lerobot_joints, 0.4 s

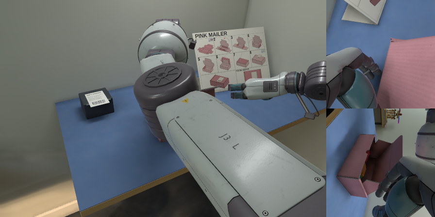R joints 58 52 -25 129 35 -51 -36, 742 -222 154, 83 -22 -51, 31 95 10, 20, tips 21 38 153, 30 78 155, 6 78 155. L joints 117 0 -74 34 75 -88 -17, 926 -40 99, -32 39 -86, -55 66 51, 106, tips 21 6 153, 30 -121 155, 6 -121 154. Torso joints 362. Base. Camera 252 357 541, 74 -40 -54, -47 -88 0
{"right_j1.pos": 58.0, "right_j2.pos": 52.3, "right_j3.pos": -25.2, "right_j4.pos": 129.0, "right_j5.pos": 35.1, "right_j6.pos": -51.5, "right_j7.pos": -35.6, "right_grip.pos": 17, "right_thumb_x.pos": 21.2, "right_thumb_y.pos": 37.8, "right_thumb_z.pos": 153.3, "right_index_x.pos": 29.6, "right_index_y.pos": 77.7, "right_index_z.pos": 154.6, "right_middle_x.pos": 5.9, "right_middle_y.pos": 77.9, "right_middle_z.pos": 154.7, "left_j1.pos": 116.6, "left_j2.pos": -0.3, "left_j3.pos": -74.0, "left_j4.pos": 34.2, "left_j5.pos": 75.2, "left_j6.pos": -88.1, "left_j7.pos": -17.0, "left_grip.pos": 89, "left_thumb_x.pos": 20.7, "left_thumb_y.pos": 5.7, "left_thumb_z.pos": 153.0, "left_index_x.pos": 29.9, "left_index_y.pos": -120.9, "left_index_z.pos": 154.8, "left_middle_x.pos": 5.8, "left_middle_y.pos": -120.9, "left_middle_z.pos": 154.5, "t1.pos": 361.8, "forward.pos": 0.0, "left.pos": 0.0, "turn_left.pos": 0.0}

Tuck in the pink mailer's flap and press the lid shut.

{"right_j1.pos": 71.3, "right_j2.pos": 55.1, "right_j3.pos": -29.4, "right_j4.pos": 126.9, "right_j5.pos": 57.6, "right_j6.pos": -68.3, "right_j7.pos": -38.5, "right_grip.pos": 5, "right_thumb_x.pos": 21.3, "right_thumb_y.pos": 44.3, "right_thumb_z.pos": 153.3, "right_index_x.pos": 29.5, "right_index_y.pos": 70.0, "right_index_z.pos": 154.7, "right_middle_x.pos": 5.9, "right_middle_y.pos": 69.2, "right_middle_z.pos": 154.8, "left_j1.pos": 115.5, "left_j2.pos": 2.6, "left_j3.pos": -73.4, "left_j4.pos": 40.0, "left_j5.pos": 75.1, "left_j6.pos": -86.9, "left_j7.pos": -14.6, "left_grip.pos": 88, "left_thumb_x.pos": 23.0, "left_thumb_y.pos": 3.8, "left_thumb_z.pos": 153.0, "left_index_x.pos": 29.9, "left_index_y.pos": -120.7, "left_index_z.pos": 154.8, "left_middle_x.pos": 5.8, "left_middle_y.pos": -121.1, "left_middle_z.pos": 154.5, "t1.pos": 361.8, "forward.pos": 0.0, "left.pos": 0.2, "turn_left.pos": 0.0}
